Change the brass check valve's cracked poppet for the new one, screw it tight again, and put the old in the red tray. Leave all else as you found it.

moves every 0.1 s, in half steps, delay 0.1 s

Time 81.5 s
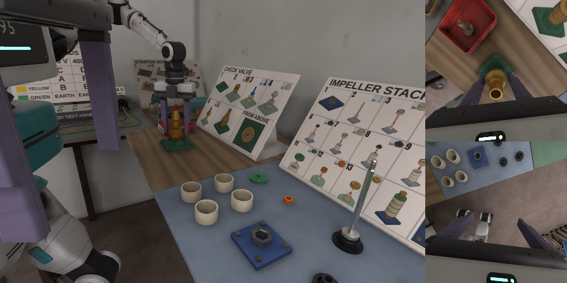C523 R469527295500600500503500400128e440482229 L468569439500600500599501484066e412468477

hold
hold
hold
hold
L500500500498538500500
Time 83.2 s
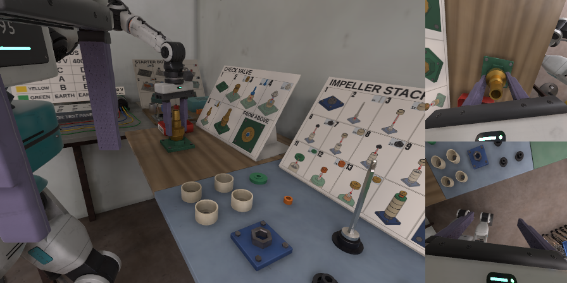C523 R469527295500600500503500400128e440482229 L468569439500600500425501434056e411472479

L500500500500608500500
L500500500500608500500
L500500500500610500500e500508502
L500500500500610500500
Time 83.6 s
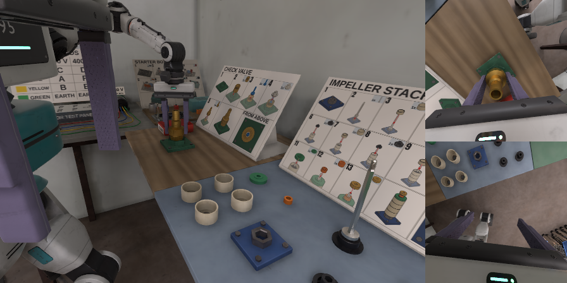C523 R469527295500600500503500400128e440481229 L468569439500600500401501511056e410474480

L500500500502610500500
L500500500502610500500e502506500
L500500500500608500500
L500500500500608500500
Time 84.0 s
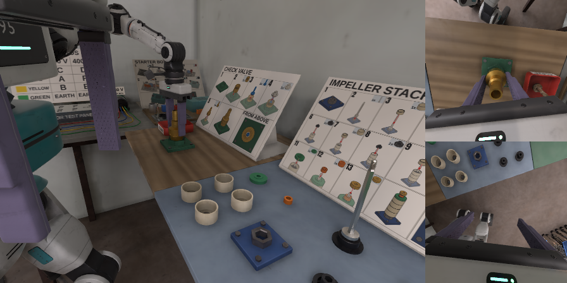C523 R469527295500600500503500400128e440482229 L468569439500600500441501581056e410476481

L500500500502608500500
L500500500502598500500
L500500500502582500510
L500500500502550500509
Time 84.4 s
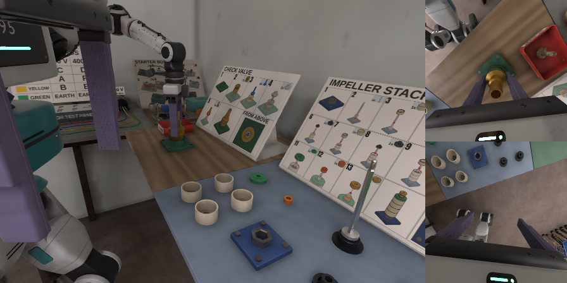C523 R469527295500600500503500400128e440482229 L468569439500600500513500599056e410476481

hold
hold
hold
L500500500500500500500
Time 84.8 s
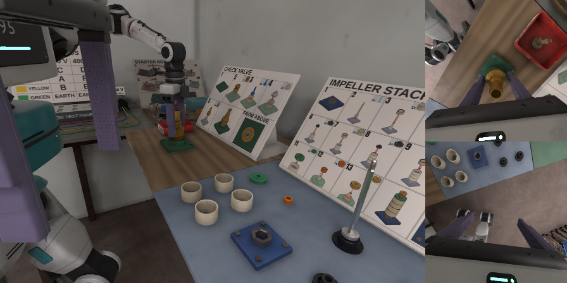C523 R469527295500600500503500400128e440482229 L468569439500600500527500596065e410476481

L500500500500494500500
L500500500500462500500e497508503
L500500500500426500500
L500500500500404500500
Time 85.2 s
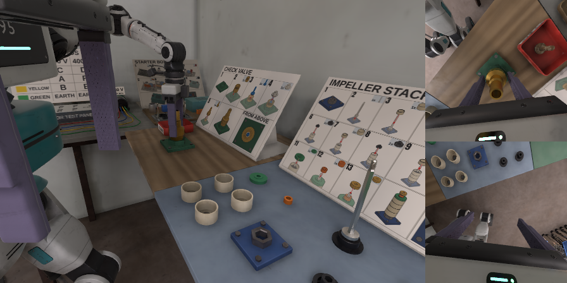C523 R469527295500600500503500400128e440482229 L468569439500600500508500600065e410477481

L500500500500394500500
L500500500500390500500
L500500500500390500500
L500500500500392500500
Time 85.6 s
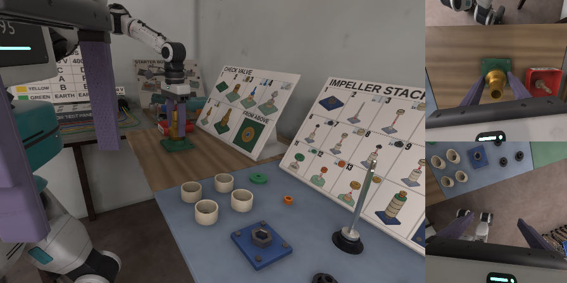C523 R469527295500600500503500400128e440482229 L468569439500600500434500575065e410476480

L500500500500392500500e500498500
L500500500500392500500
L500500500502390500500
L500500500502390500500
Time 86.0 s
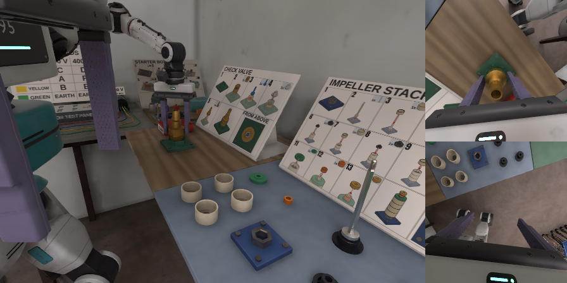C523 R469527295500600500503500400128e440481229 L468569439500600500400500502065e410475480

L500500500500392500500e500496498
L500500500500392500500
L500500500500390500500
L500500500500390500500
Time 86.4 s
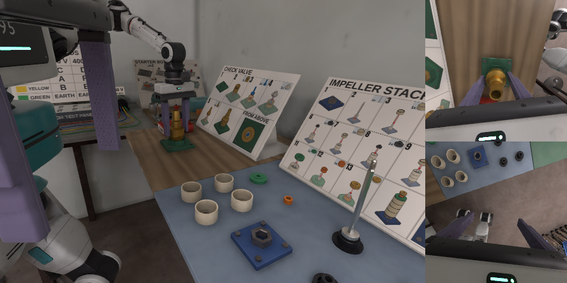C523 R469527295500600500503500400128e440482229 L468569439500600500431500427065e411473479

L500500500500392500500e500498500
L500498500500392500500
L500500500500390500500
L500500500500390500500
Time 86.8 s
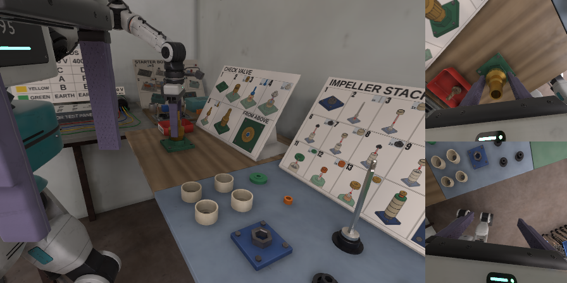C523 R469527295500600500503500400128e440482229 L468569439500600500508500400065e411472479

L500500500500392500500
L500500500500392500500
L500500500500392500500
L500500500500402500500e498496500
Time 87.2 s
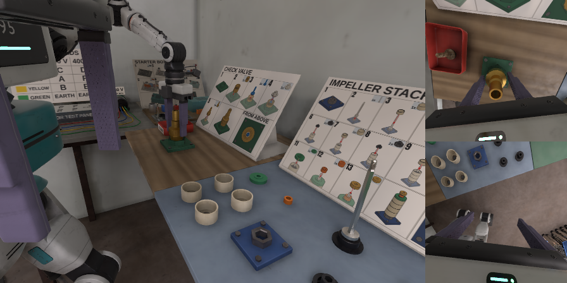C523 R469527295500600500503500400128e440482229 L468569439499600500579501438065e412469477

L500500500500418498500
L500500500500452500500
L500500500500484500500
hold
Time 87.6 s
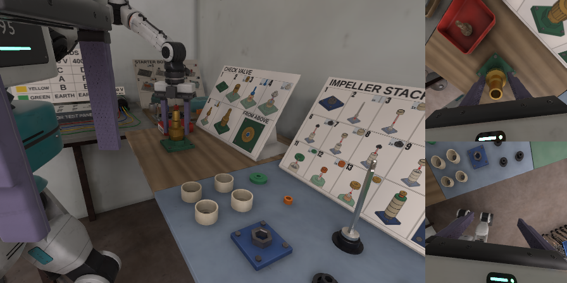C523 R469527295500600500503500400128e440482229 L468569439500600500599500483065e412468477

L500500500500500500476
L500500500
hold
hold
hold
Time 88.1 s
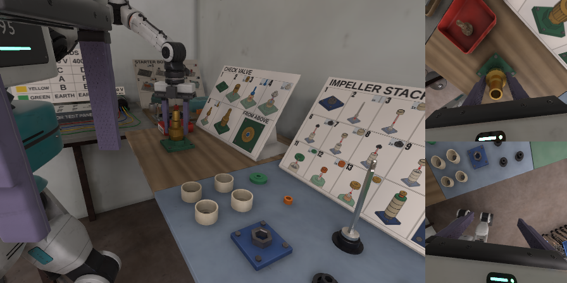C523 R469527295500600500503500400128e440482229 L468569439500600500599500484055e412468477

hold
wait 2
L500500500500540500500
L500500500500580500500
L500500500500600500500
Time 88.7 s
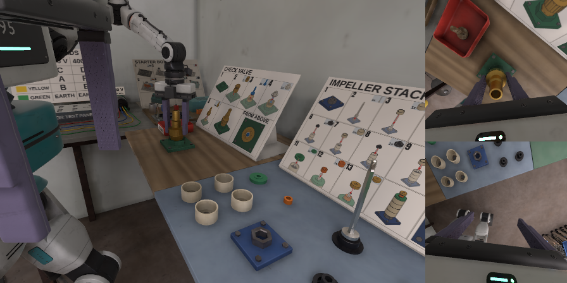C523 R469527295500600500503500400128e440482229 L468569439500600500593500463056e412468477

L500500500500606500500
L500500500500608500500
L500500500500610500500
L500500500500610500500
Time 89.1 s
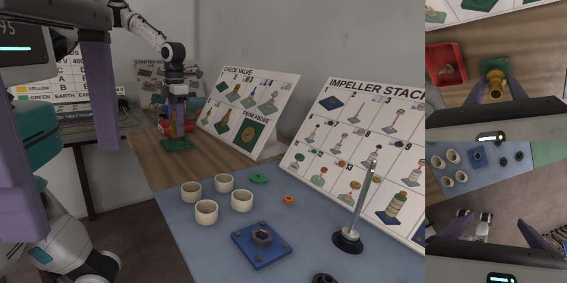C523 R469527295500600500503500400128e440482229 L468569439500600501538500408056e412470478

L500500500500608502500
L500500500500608502500
L500500500500610500500e497514505
L500500500500610500500
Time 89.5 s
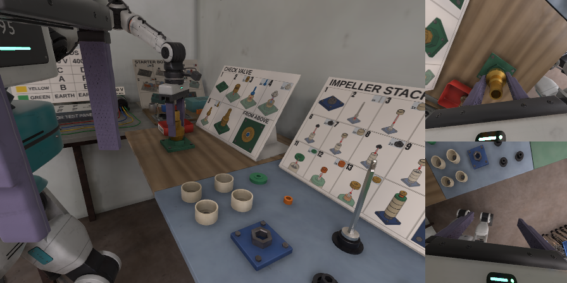C523 R469527295500600500503500400128e440482229 L468569439500600500458500409056e411471479

L500500500500610500500
L500500500500610500500
L500500500500608500500
L500500500500608500500
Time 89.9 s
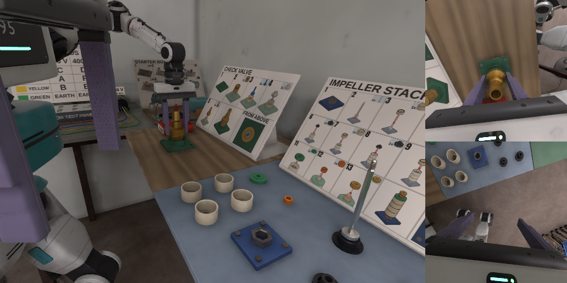C523 R469527295500600500503500400128e440482229 L468569439500600500404500471056e411474480

L500500500500610500500e500508502
L500500500500610500500
L500500500500608500500
L500500500502610500500
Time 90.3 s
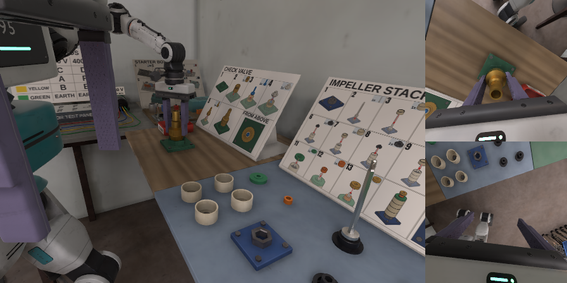C523 R469527295500600500503500400128e440482229 L468569439500600500413500550056e410475480

L500500500502610500500e502508502
L500500500502600500500
L500500500502586500500
L498500500500556500500
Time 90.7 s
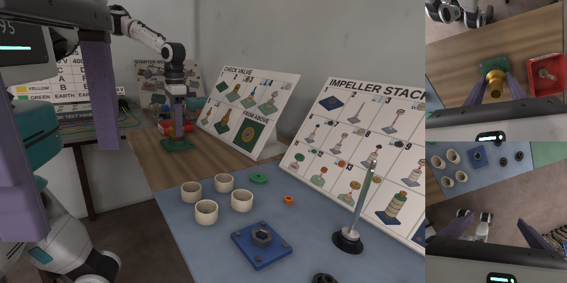C523 R469527295500600500503500400128e440482229 L468569439500600500471500596055e410476481

hold
L500500500500510500500
hold
hold
L500500500500540500500
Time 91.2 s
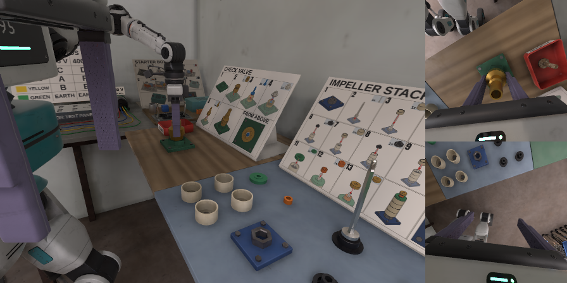C523 R469527295500600500503500400128e440482229 L468569439500600500484500599055e410476481

L500500500500572500500
L500500500500578500500
L498500500500566502500
L500500500500540502500
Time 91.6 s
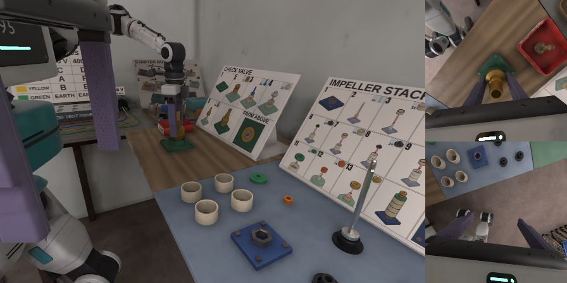C523 R469527295500600500503500400128e440482229 L468569439500600500522500598054e410476481

L500500500500520500500
L500500500
hold
L500500500500506500522
